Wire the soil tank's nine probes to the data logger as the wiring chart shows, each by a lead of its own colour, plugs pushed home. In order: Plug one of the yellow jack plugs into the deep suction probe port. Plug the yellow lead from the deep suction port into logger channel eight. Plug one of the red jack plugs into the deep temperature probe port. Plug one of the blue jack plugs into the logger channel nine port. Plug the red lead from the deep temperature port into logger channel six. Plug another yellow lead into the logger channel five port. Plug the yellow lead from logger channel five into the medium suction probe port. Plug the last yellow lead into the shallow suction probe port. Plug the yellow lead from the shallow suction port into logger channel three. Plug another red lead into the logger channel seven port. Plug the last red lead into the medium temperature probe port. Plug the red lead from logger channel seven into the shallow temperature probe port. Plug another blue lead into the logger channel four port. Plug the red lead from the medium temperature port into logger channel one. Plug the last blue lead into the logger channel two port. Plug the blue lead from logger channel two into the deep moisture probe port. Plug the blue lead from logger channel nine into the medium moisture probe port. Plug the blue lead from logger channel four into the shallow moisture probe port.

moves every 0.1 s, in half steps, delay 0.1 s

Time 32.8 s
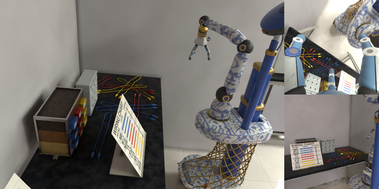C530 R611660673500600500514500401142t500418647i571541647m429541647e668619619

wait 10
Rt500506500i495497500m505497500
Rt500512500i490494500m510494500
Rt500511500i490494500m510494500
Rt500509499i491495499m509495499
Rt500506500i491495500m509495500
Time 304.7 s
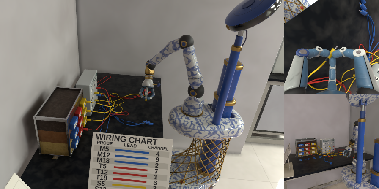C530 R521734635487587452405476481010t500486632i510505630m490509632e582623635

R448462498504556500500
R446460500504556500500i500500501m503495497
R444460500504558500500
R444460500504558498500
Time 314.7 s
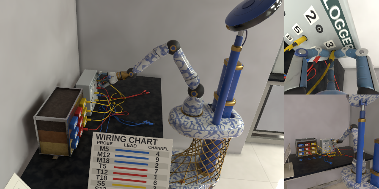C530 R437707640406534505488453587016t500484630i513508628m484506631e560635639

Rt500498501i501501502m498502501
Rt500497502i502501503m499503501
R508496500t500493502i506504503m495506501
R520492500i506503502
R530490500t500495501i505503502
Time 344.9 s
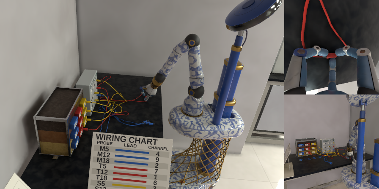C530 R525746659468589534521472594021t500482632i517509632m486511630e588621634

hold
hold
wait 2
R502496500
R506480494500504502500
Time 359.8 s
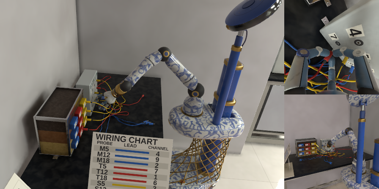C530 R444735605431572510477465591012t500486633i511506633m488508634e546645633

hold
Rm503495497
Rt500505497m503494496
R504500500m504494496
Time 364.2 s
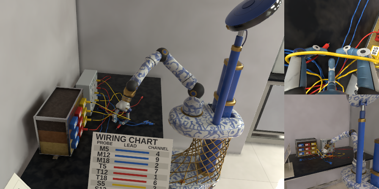C530 R477739566469586459405474517025t500480633i518511633m482510633e545652648

R506516492500468500500
R506518492500470500500
R504522494500474500500i500499500
R502528496500486500500
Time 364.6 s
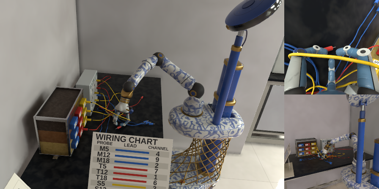C530 R479742564479586453404474495025t500480632i517511633m482510633e540663654

R500532498t500500502i498498500m503498500
R500528498502498500500t500500504i496497500m505497500
R498524496t500497507i495497500
Ri495497500m505497500
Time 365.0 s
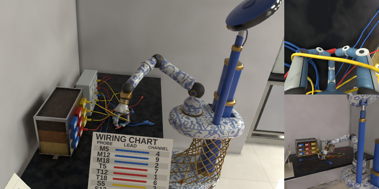C530 R480745565483586452404475490014t500489624i515509633m486508633e538667655

R498520496500502502500t500495509
Rt500496508i499499499
hold
Rt500494508
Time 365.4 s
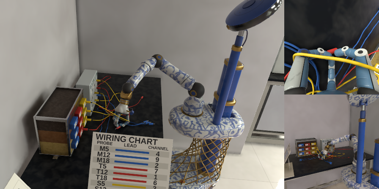C530 R480745565482586452404475491009t500492625i514509633m489506633e538667655

Rt500493507i496497498m503498498
Rt500494507i494496497m505497496
hold
Rt500494507i495497498
Rt500493507i499499499m499500499
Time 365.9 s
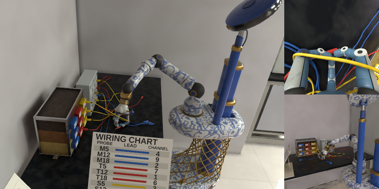C530 R480745565482586452404475491004t500492624i512507631m492505631e538667655

Rt500490508i503502501m494503501
Rt500489508i506504502m490505502
Rt500488509i507504503m491505502
R496518496t500485511i506504502
Rt500483513i504503502
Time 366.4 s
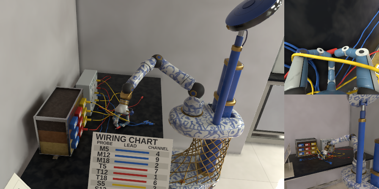C530 R480746564482586452404475491014t500490623i516509632m485509632e538668655

Rt500482514i503502501
R498516496t500481515m498501501
R498502502t500482514
R496484512t500481514i500499500m500500501
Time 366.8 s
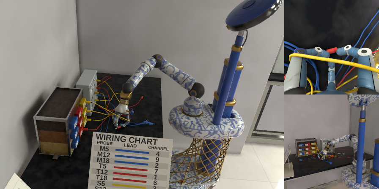C530 R479745565482586452404475491024t500484627i520512633m482510633e538667655

R482474526t500493506i499499499m502499499
R466464536t500508496i495497497m505497497
R464468536t500512493i494497497m505497497
R472478528t500504498i499500501m499501501
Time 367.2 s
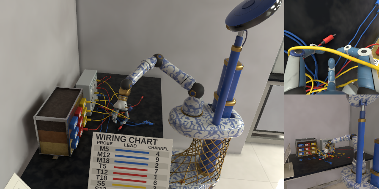C530 R476740570482586452404474491027t500475635i518511632m484509632e540667658

R486488516m497502502
R494496506t500499501
hold
Ri501500500
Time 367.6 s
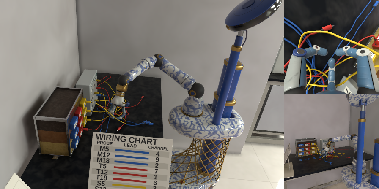C530 R472737574482586452404474491024t500480633i517510633m483510632e540668659

R502496502
R504480510
R508462520
R510446526e524470514
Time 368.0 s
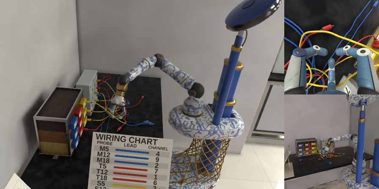C530 R472735575481586452404474491024t500480633i518510633m483510633e541667660

R510436530502502500500
R514426534502506500500
R518428538500514498500
R524456540498530498500
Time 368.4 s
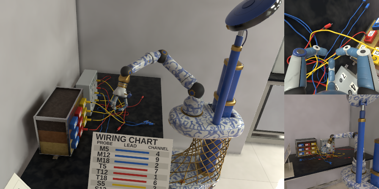C530 R475719582479586453404474494025t500480633i518510633m483510633e550658665

R530488542498546500500
R534506542500554500500
R534512542500556500500e580416471
R534514542500558500500
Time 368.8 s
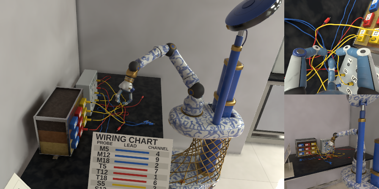C530 R481716590467586461406474522025t500480633i518510633m483510633e561647666

R534512542500558500500
R532512542498558500500
R532512540498558502500
R532512540500556500500
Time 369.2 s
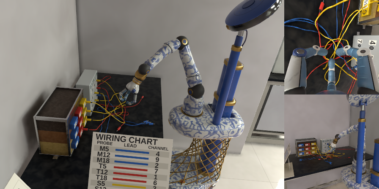C530 R488720599454586478424475560025t500480633i518510633m483510633e577630653

R532512540500556500500
R532512540500558500500
R532510538500558500500
R530510540500558500500
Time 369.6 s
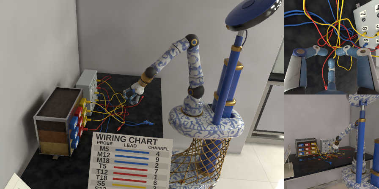C530 R495723610449586502460475588025t500480633i518510633m483510633e589620630

R530512540500558500500
R528514540500558500500
R528514540500558500500
R528514540500558500500
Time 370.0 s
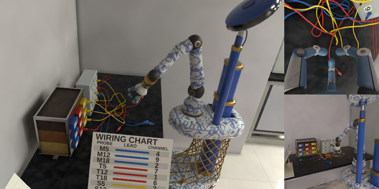C530 R501726618453586520495475597025t500480633i518510633m483510633e590620626

R528514540500558500500
R528516542500560500500
R528514542500558500500
R528514542500558500500
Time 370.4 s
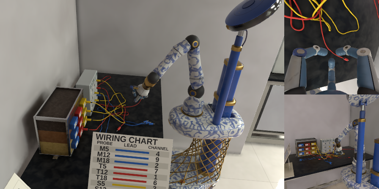C530 R508729627466586538536475590025t500480633i518510633m483510633e586621627

R528514542500558500500
R528516542500560500500
R528516542500558500500
R526514544500558500500
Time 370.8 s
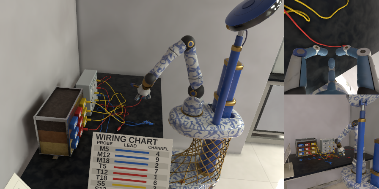C530 R516733637488586549574475562025t500480633i518510633m483510633e578624631

R528514544500558498500
R526514540500552498500
R522512536500546500500
R518508528500536500500
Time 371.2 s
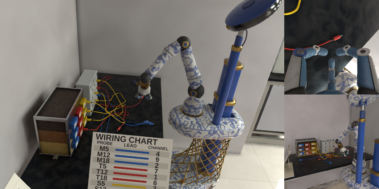C530 R522735645507586550591474532025t500480633i518510633m483510633e574626634

R512506520500526500500
R506504510500514500500
hold
hold
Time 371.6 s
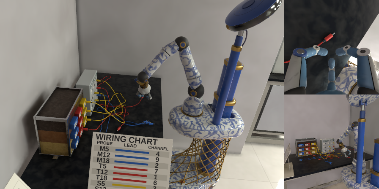C530 R525737649517586548596474513025t500480633i518510633m483510633e572627636

hold
R490512518502498500500
R480524538
R476536546
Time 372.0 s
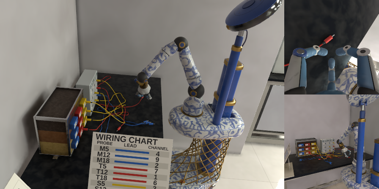C530 R523739653517586549596474513025t500480633i518510633m483510633e569629638

R480538540500498500500
R488536524
R494530510502498502500t500503500i497499500m502499500
R498520502t500505500i495497500m504497500
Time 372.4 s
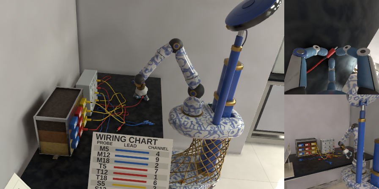C530 R520747659517586549596474513023t500481632i517510633m484511632e563633642

R502514500
R502514502t500504501i499500500m502496501
Rt500499500m500497500
R502514502t500500499i496498498m500497499
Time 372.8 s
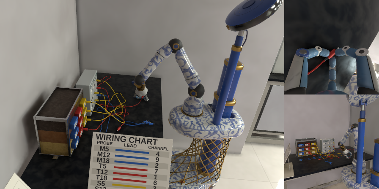C530 R520747658516586549596475513016t500485632i516510633m489510632e563633642

Rt500501499i494496497m501496498
hold
hold
R502490502
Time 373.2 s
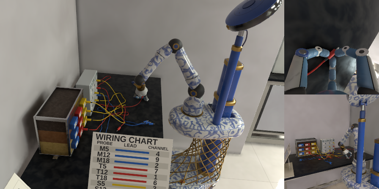C530 R520747659516586549596475513014t500485631i515509631m490509630e563633642

R502466500
R496440490500492500500i498499500
R488430478500480500500t500501500i500500501m501499500
R478440462502464498500
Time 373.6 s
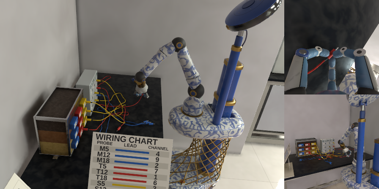C530 R519739657513586549595475518011t500485632i511506630m489508631e568630639

R468452446504452498500
R462458436502444498500t500502500m502498499
R464462436502442500500
R464462436502442500500t500502499i499499500m503498498
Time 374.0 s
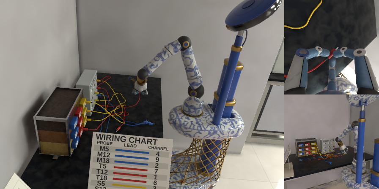C530 R512728646495585552582474550011t500485632i511506631m489508632e575625633

R462464436502442500500t500503499i498499500m504497498
R462472438500442500500t500503498i498499499m504497497e524492490
R462480438500442500500i498499499m504496497
R462490440502442500500t500503498
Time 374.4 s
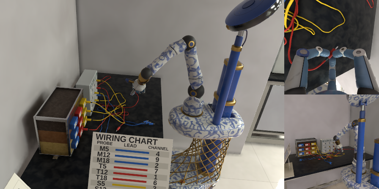C530 R503722633474585546554473580010t500486632i510506631m490509632e581622629

R462498438502442500500
R462508440500442500500i499500500m504496496
R462516440500442500500
R462520440498442502500
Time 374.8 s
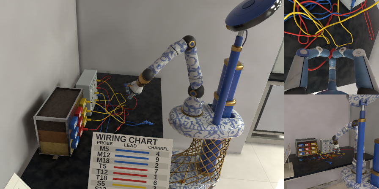C530 R493722619457584532516472595009t500486632i509505630m490509632e582622629

R462520440498442502500
R456518442500444502500
R444516446500446504500t500504498i500500501
R426506463500462510500
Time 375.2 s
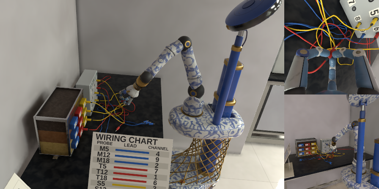C530 R484725606446584511476472593009t500486632i509505630m490509632e576625632

R412494481500478516500
R404486495500490518500
R406484503500496518500e450532512
R408490507500500518500
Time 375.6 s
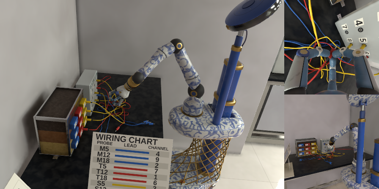C530 R464724602437578503465468588009t500486632i509505631m490509632e564631636

R412502507498500518500
R432526504498500514500
R450548504
R468552502
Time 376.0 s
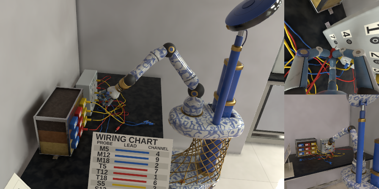C530 R448727603430571503468465588009t500486632i509505631m490510632e553639637

R480546502
R490528504i498499499m503495498
Rm502495498
Rt500503499i499500500m501495499
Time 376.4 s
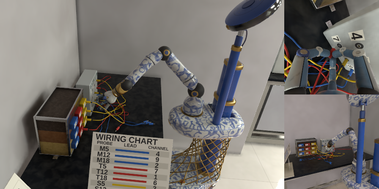C530 R444735603429571503468465588009t500486632i509505631m490509632e547645637

hold
Rm502495498
hold
hold
